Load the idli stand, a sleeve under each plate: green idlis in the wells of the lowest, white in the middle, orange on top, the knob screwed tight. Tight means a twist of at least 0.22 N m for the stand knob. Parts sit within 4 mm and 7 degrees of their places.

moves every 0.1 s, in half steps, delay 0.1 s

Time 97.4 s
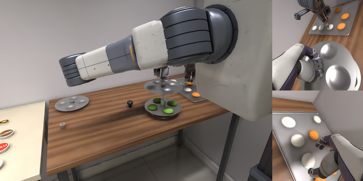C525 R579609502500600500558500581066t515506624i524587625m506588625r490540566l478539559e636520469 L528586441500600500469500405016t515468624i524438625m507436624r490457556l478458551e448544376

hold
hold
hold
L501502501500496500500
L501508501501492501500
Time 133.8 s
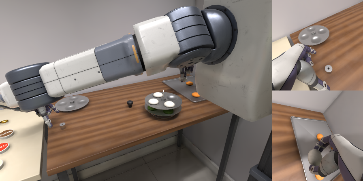C525 R564597488500600501538500593046t515514625i524575625m506576625r491541561l479541555e628512470 L396611411544589508517500401071t515512623i515395624m506457575r490459566l479461559e437541337

R449496406499490499500
R449498406499492501500
R451502407499492501500
R449504406499492499500
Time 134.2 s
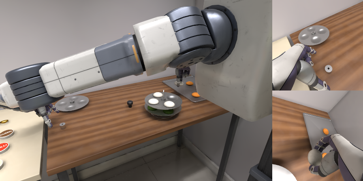C525 R553596468500600500532500595046t515514625i524575625m506576625r491541561l479541555e615513470 L396611411544589508517500401071t515512623i515395624m506457575r490459566l479461559e437541337

R448506407499492499500t499504500i500499501r499501499
R454516416500494500500
R461522428499494501500
R477528455
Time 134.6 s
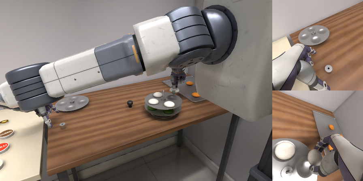C525 R542599449500600500527500596046t514514625i524576626m506576625r490541561l478541555e598519467 L396611411544589508517500401071t515512623i515395624m506457575r490459566l479461559e437541337

R493530485
R500522497
R501508501
hold
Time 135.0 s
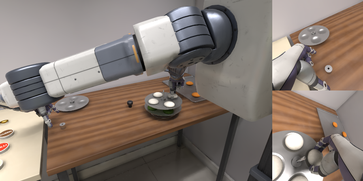C525 R541604447500600500526500596046t514514625i524576626m506576625r490541561l478541555e595522467 L396611411544589508517500401071t515512623i515395624m506457575r490459566l479461559e437541337

R500500500
Rm500498500
Rt500501500i500499500m500499500
R500498500t500499500i500501500m500501500
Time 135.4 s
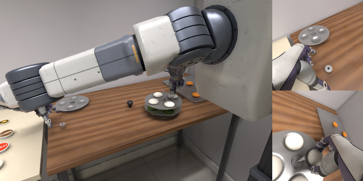C525 R541604447500600499526501596046t514514625i524576626m506576625r490541561l478541555e595522467 L396611411544589508517500401071t515512623i515395624m506457575r490459566l479461559e437541337

Rt500497500i500503500m500503500
Rt500495500i500506500m500505500
Rt501490500i500512500m500510500r500500502l500500501
Rt501494500i500510500l500499503
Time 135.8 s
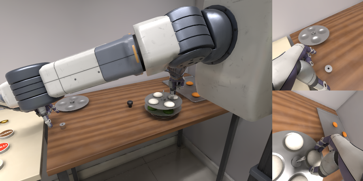C525 R541603447500600499526501596058t514509625i524582626m506581625r490541561l478541555e595522467 L396611411544589508517500401071t515512623i515395624m506457575r490459566l479461559e437541337

Ri500506500l501498503
R501494501i500501499r500500502l501499503 Lt500488501i499506501
R503474503r500500502 Lt500483501i499512501
R511458508500504500500r500500502 Lt500485501i500512501
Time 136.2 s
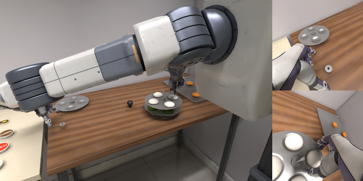C525 R541601448500600499526501596066t515506625i524587625m506587625r490541564l479539559e596520467 L396611411544589508517500401058t515502624i515401626m506457575r490459566l479461559e437541337

R539466529501508499500t500501500 Lt500488500i500508499
R564484552501512499500r500499501 Lt500486500i500509499
R577500561500516500500 Lt500486500i500512500
R579510560500516500500r500499501 Lt500488500i500513500
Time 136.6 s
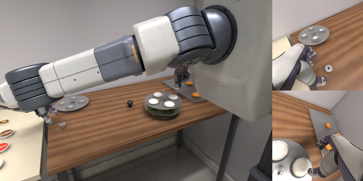C525 R553597457500600500535500594066t515506625i524587625m506587625r490541565l479539559e610516470 L396611411544589508517500401035t515486624i515415625m506457575r490459566l479461559e437541337

R576512560500516500500e581486506 Lt500497500i500512500
R577512561500518500500e585490502 Lt500499500i500505500
R577514561500518500500e583496498 Lt500499500i500504500
R577518561501518499500 Lt500502500i500501500
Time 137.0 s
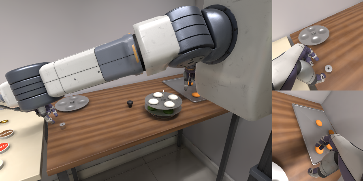C525 R570600469500600500546500589066t515506625i524587625m506587625r490540566l479539559e628514470 L396611411544589508517500401026t515481624i515425625m506457575r490459566l479461559e437541337

R576524560501518499500 Lt501493499i501509499m500500498r500500499l500500499
R570530554500516500500 Lt500498500i500502500m500500499r499500500l500499500
R553536540500512500500 Lt501487498i501512498m500500498r500500499l500499499
R533536526501508499500 Lt500501500i500497500m500500501r500500501l500500501
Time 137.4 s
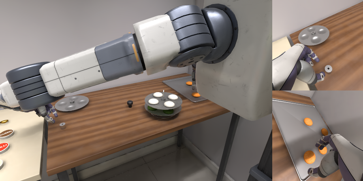C525 R585606480500600500556500583066t515506625i524587625m506587625r490540566l479539559e641516468 L396611411544589508517500401018t515477624i515430625m506457573r490460565l478461559e437541337

R516524513
hold
Li499497501
hold
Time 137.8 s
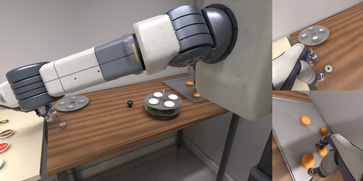C525 R587609482501600500558500582066t515506625i524587625m506587625r490540566l479539559e642518468 L396611411544589508517500401022t515479624i515427625m506457574r490460566l478461560e437541337

L504504501
L520524500
L534542500500500497500i500501500
L533546501
L524540501
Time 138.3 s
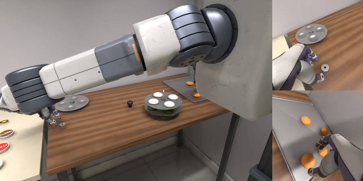C525 R587609482501600500558499582066t515506625i524587625m506587625r490540566l479539559e642518468 L401617411545589507517500401022t515479624i515427626m506457574r490460566l478461560e438543335

L513524501
hold
hold
Li500502500
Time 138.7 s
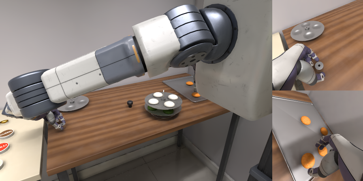C525 R587609482501600500558499582066t515506625i524587625m506587625r490540566l479539559e642518468 L403621411545589508517500401022t515479624i515427626m506457574r490460566l478461560e438545335

Lt500489501i501513500
hold
Lt500489500i501509500
Lt500498499i500503499
Lt500490496i501512496m500500499r500500498l501500499
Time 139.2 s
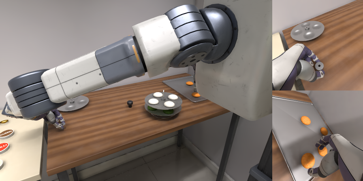C525 R587609482501600500558499582066t515506625i524587625m506587625r490540566l479539559e642518468 L403621411545589508517500401011t515472625i516435627m506457574r490460566l478461560e438545335

Lt501482494i503521493m500500497r500500497l501500497
Lt502476492i504524491
Lm500500497r500500497l501500497
Lt502476492m500500497r500500497l501500497
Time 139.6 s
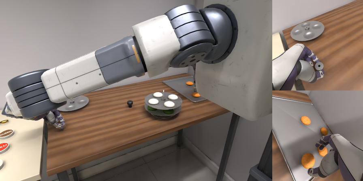C525 R587609482501600500558499582066t515506625i524587625m506587625r490540566l479539559e642518468 L403621411545589508517500401009t515472624i516438626m506457572r490460564l479461557e438545335

Lm500500497
Lm500500497r500500497l500500498
Lm500500497r500500497l500500498
hold
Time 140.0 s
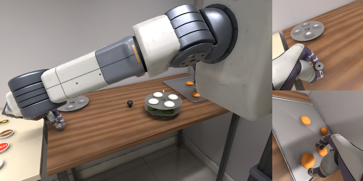C525 R587609482501600500558499582066t515506625i524587625m506587625r490540566l479539559e642518468 L403621411545589508517500401009t515471624i516438626m507456568r491460560l479461554e438545335

L507486501m500500497r500499497l500499498
L517464505500502500500
L541450512500506500500
L571452519500508500500m500499498r499499499l500499499
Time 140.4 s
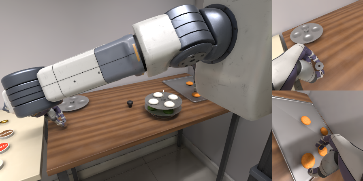C525 R587609482501600500558499582066t515506625i524587625m506587625r490540566l479539559e642518468 L408615412545589507515500401009t515471624i516438626m507456565r491459557l479460552e437540330

L591458524500510500500
L595464526500510500500e495466473
L598466528501510499500m500499499r500499499l500499499
L597470527501512499500
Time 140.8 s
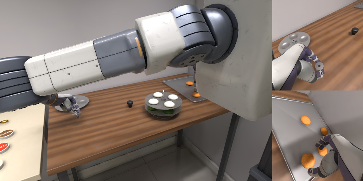C525 R587609482501600500558499582066t515506625i524587625m506587625r490540566l479539559e642518468 L428607417546589503508500400010t515471624i516438626m507455563r490458556l478459551e436533323

L597472527500514500500
L597470527500512500500
L598470528501512499500
L598472528501514499500
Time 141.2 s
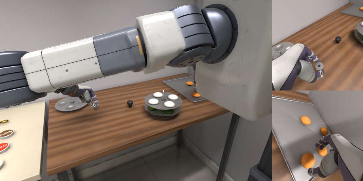C525 R587609482501600500558499582066t515506625i524587625m506587625r490540566l479539559e642518468 L449600422546589499498500400010t515471624i516438626m507455563r490458556l478458551e436532322

L598472528500514500500
L598472528500514500500e495498528
L598472528500514500500
L597472527500512500500
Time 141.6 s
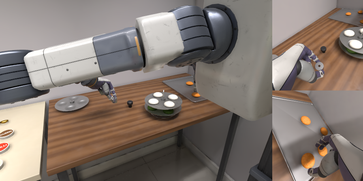C525 R587609482501600500558499582066t515506625i524587625m506587625r490540566l479539559e642518468 L471594428545589495488500401010t515471624i516438626m507455563r490458556l478458551e435532328

L598472526500512497500
L599472527500514497500
L598472528500514500500
L598472528500512500500e502504566
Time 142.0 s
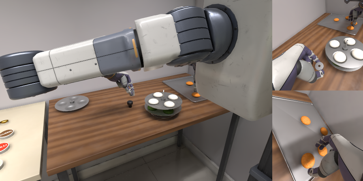C525 R587609482501600500558499582066t515506625i524587625m506587625r490540566l479539559e642518468 L492588433545589490478500402010t515471624i516438626m507455563r490458556l478458551e435534339

L599472527500512500500e504500571
L598474528500510500500
L598480528500510500500
L602484527501510499500
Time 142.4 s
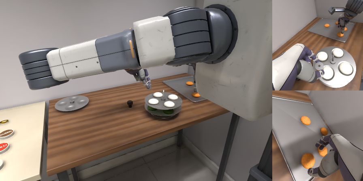C525 R587609482501600500558499582066t515506625i524587625m506587625r490540566l479539559e642518468 L514583439544589486470500405010t515471624i516438626m507455563r490458556l478458551e437536355

L584500523501508499500
L557520516500506500500
L531524508
hold
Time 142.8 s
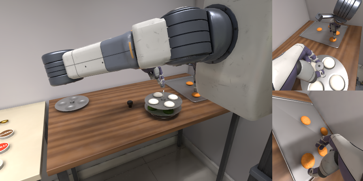C525 R587609482501600500558499582066t515506625i524587625m506587625r490540566l479539559e642518468 L528585442543589484465500406010t515471624i516438626m507455563r490458556l478458551e442540366

L501502499
hold
L500500500
L499502501
L500508500
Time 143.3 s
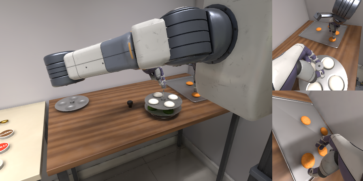C525 R587609482501600500558499582066t515506625i524587625m506587625r490540566l479539559e642518468 L528586442543589485466500406010t515471624i516438626m507455563r490458556l478458551e442540366

L499512499
L499512499
L500510500501500501500
L500512500
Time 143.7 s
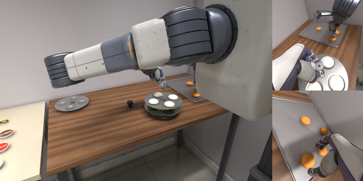C525 R587609482501600500558499582066t515506625i524587625m506587625r490540566l479539559e642518468 L527588442543589485466501406010t515471624i516438626m507455563r490458556l478458551e442541366

L500510500
hold
hold
hold
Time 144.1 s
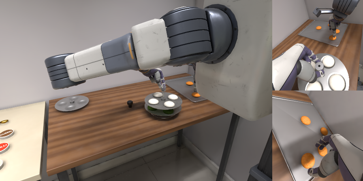C525 R587609482501600500558499582066t515506625i524587625m506587625r490540566l479539559e642518468 L527590442543589485466501406010t515471624i516438626m507455563r490458556l478458551e442542366

L500516500
L500532500e503508500
L500538500
L500538500
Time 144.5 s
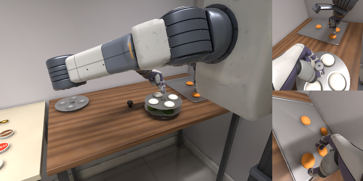C525 R587609482501600500558499582066t515506625i524587625m506587625r490540566l479539559e642517468 L527595442543589485465501406010t515471624i516438626m507455563r490458556l478458551e443543366

L500534500
L500522500t503476492r500499500
L500510500
hold
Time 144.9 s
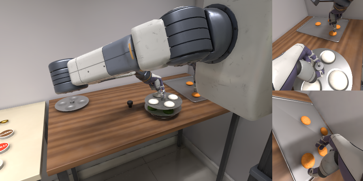C525 R587609482501600500558499582066t515506625i524587625m506587625r490540566l479539559e642518468 L528600442543589485466501406010t516471624i516438626m507455563r490457556l478458551e444546366

hold
hold
Lt501488497i501512497
L500498500t499500500i500501500
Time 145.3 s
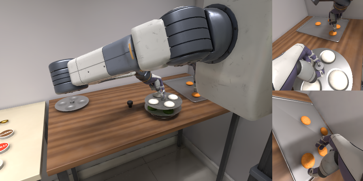C525 R587609482501600500558499582066t515506625i524587625m506587625r490540566l479539559e642518468 L528600442543589485466501406010t516472624i516438626m507455563r490457556l478458551e444546366

Lt500502500i500498500
Lt500504500i501496500
Lt500508499i500490499m500500502r500501502l500501501
Li500490499m500502506r500503503l501502505
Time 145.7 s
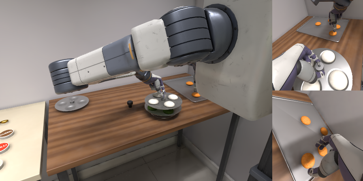C525 R587609482501600500558499582066t515506625i524587625m506587625r490540566l479539559e642518468 L528600442543589485466501406017t516476624i516433626m507455563r490457556l478458551e444546366

Lt499504500i499494500m500502507r500501505l500501504
L496498501m500502508r500501503l501502504
L486486503m500500506r499499505l500501504
L470476507500498500500t500499500i500501500r500501505l501501504
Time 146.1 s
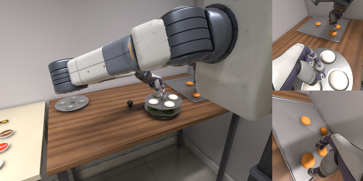C525 R587609482501600500558499582066t515506625i524587625m506587625r490540566l479539559e642518468 L526599443543589485466501406023t515480624i515426626m507457572r490459561l479461556e443545365

L451476511499490501500t500499500r500501505l500499503
L438482512497486506500l501500502
L442490511497486506500l500500501
L456494508499490504500
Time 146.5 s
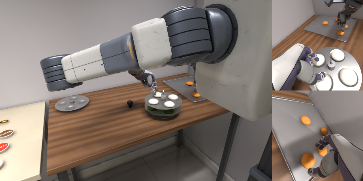C525 R587609482501600500558499582066t515506625i524587625m506587625r490540566l479539559e642518468 L515595445541590488474499404023t515479624i515427626m507456574r490460566l479461559e440541361

L477498503
hold
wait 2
L500500500t500504501i501495501m499500506
Lt499515502i502485502m498494525
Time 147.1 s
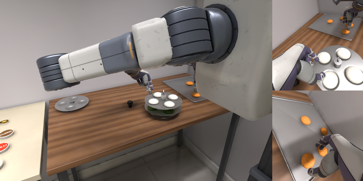C525 R587609482501600500558499582066t515506625i524587625m506587625r490540566l479539559e642518468 L512595446541591488476498403023t515479624i515427626m507456574r490460566l478461559e440540360

Lt500525500i505475500m498470545
Lt500527498i506476498m499447544
Lt500520497i506482497m500449526
Li504491498m503463507
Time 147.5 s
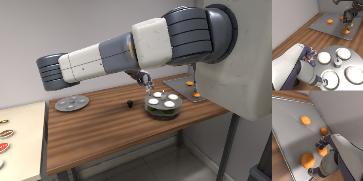C525 R587609482501600500558499582066t515506625i524587625m506587625r490540566l479539559e642518468 L512594446541591488475498403080t515506625i520401626m504420623r490460566l478461559e440540360

Lt500504499m502483500
Li501499500
L496500501500498500500t500492501i501504501m500505500
L473502505500494503500t500488501i500512501m500512500
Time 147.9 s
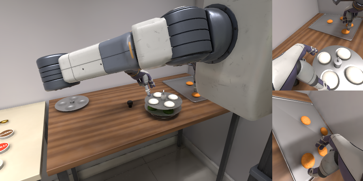C525 R587609482501600500558499582066t515506625i524587625m506587625r490540566l479539559e642518468 L512594446541591488476498403096t515512623i523395624m506395625r490460566l478461559e440540360

L446504509499488504500t500486501i500512500m500512500
L420504514497480506500t500487500i500508499m500512500e490482479
L403504517497476509500t500487500i500508499m500512500e488478478
L394506517497472511500t500487500i500512500m500512500
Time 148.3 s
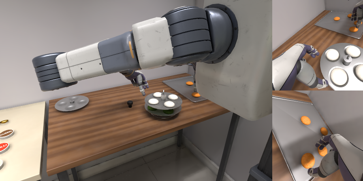C525 R587609482501600500558499582066t515506625i524587625m506587625r490540566l479539559e642518468 L499595448539592492487497401072t515496624i523408625m506410625r490460566l478461559e438537356

L393506518496470513500t500487500i500512500m500512500
L396506518494470511500t500489500i500512500m500512500
L394506520496468513500t500501500i500501500m500501500
L393508518496466513500t501494499i500504500m500503499r500500499l500500499
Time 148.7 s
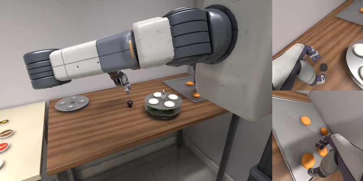C525 R587609482501600500558499582066t515506625i524587625m506587625r490540566l479539559e642518468 L476597453532595496509493401042t515481624i523423625m506425625r490460566l478461559e437535353

L393506518496466513500t500498500i500505500m500504500r499500500l501500500
L396506518495466514500i500505500m500505500r499500500e500490508
L396506521496464516500t500501500i500502500m500501500r500500501e502490516
L394506520496464516500t500491499i500504499m500503499r500500499l500500499e503496520
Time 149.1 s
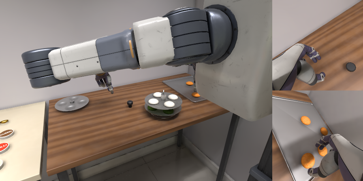C525 R587609482501600500558499582066t515506625i524587625m506587625r490540566l479539559e642517468 L452598458523597500535492407037t515479624i523427625m506428625r489460566l479461559e437534354

L396508518496466513500t500498500i500502500m500501500r501500500l500500501e505500524
L397506520496466513500t500494499i500503499m500504499r500500499l500500499
L397508520495468514500t500503501i500500501m500499501r500500501l500500501
L397508520496468513500
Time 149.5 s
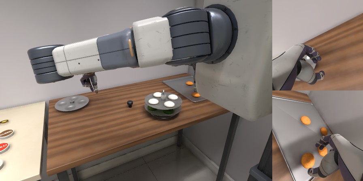C525 R587609482501600500558499582066t515506625i524587625m506587625r490540566l479539559e642518468 L429600462513599502558494419030t515475624i523430625m506430625r490460566l479461559e438534361

L396512518496468513500
L397516520496472513500
L401522521497474511500
L417530517499478510500
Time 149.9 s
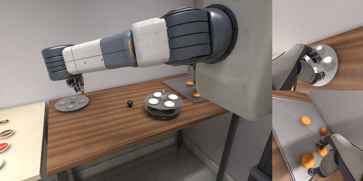C525 R587609482501600500558499582066t515506625i524587625m506587625r490540566l479539559e642518468 L406602466505600501575497434034t515478625i523429626m506428626r490460566l478461560e444536373

L441536512497482509500
L470524507
L490510504
hold
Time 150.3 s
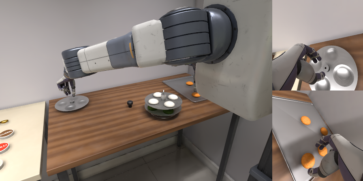C525 R587609482501600500558499582066t515506625i524587625m506587625r490540566l479539559e642518468 L395608469501600500582499443034t515478625i523429626m506428626r490460566l478461560e449539382

L500502500501500501500
L500502500
hold
hold
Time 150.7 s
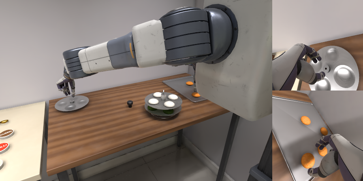C525 R587609482501600500558499582066t515506625i524587625m506587625r490540566l479539559e642518468 L395608469500600500582500443034t515478625i523429626m506428626r490460566l478461560e449539381

hold
L501524501
L501548501
L501554501
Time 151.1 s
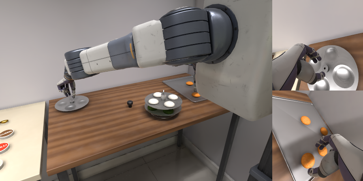C525 R587609482501600500558499582066t515506625i524587625m506587625r490540566l479539559e642518468 L395613469500600500582500443034t515478625i523429626m506428626r490460566l478461560e452542384

L500546500
L500526500
hold
hold
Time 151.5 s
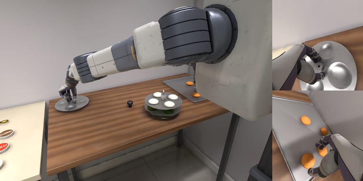C525 R587609482501600500558499582066t515506625i524587625m506587625r490540566l479539559e642518468 L395619469500600500582500442034t515478625i523429626m506428626r490460566l478461560e455545387

hold
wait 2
Lt500488500i500512500m500513500
Lt500492499i500505499m500504499r500500499l501500499
Lt502479494i499511497m500510496r500500497l501500498
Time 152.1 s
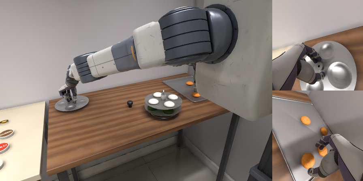C525 R587609482501600500558499582066t515506625i524587625m506587625r490540566l479539559e642518468 L395619469500600500582500442024t515473625i524434626m506434626r490460566l478461560e455545387

Lt503470488i498515494m499513493l501500497
Lt503470488i498517495m499516494r500500497
Lt502476491i498515495m499514495r500500497l501500497
Lt501481494i498511497m500510497r500500497
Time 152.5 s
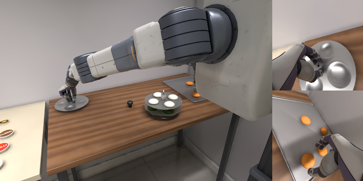C525 R587609482501600500558499582066t515506625i524587625m506587625r490540566l479539559e642518468 L395619469500600500582500443016t516468624i524437625m506436624r490460563l479461557e455545387

Lr500500497l501500498
Lt501480493r500500497l500500498
L500496500l500500498
L500490500r500499497l500500498
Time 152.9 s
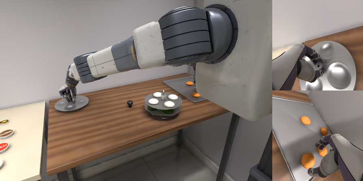C525 R587609482501600500558499582066t515506625i524587625m506587625r490540566l479539559e642518468 L395619469500600500582500443017t515469624i523438625m506436625r490460560l479461554e455545386

L510476498500504500500e473480476
L527460495500508500500
L551452488500514500500t503478492m500511495r500499499l500499499
L576454485500520500500t503475491i498512496m500513495
